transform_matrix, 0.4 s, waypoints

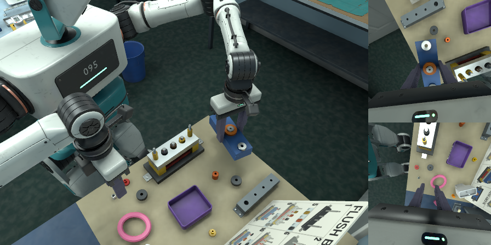R 366 -183 155, 0 0 -100, 97 -23 0, 34. L 510 152 95, 0 1 -100, -54 -84 -1, 56. Base. Camera 677 -333 745, -37 53 -77, 84 55 -2
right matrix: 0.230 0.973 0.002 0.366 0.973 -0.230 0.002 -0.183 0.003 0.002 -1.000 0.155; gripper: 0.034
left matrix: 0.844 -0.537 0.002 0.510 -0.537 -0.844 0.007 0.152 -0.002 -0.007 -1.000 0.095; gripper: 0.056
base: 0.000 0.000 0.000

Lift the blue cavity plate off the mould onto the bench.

left matrix: 0.845 -0.534 0.002 0.509 -0.534 -0.845 0.005 0.151 -0.001 -0.005 -1.000 0.037; gripper: 0.045
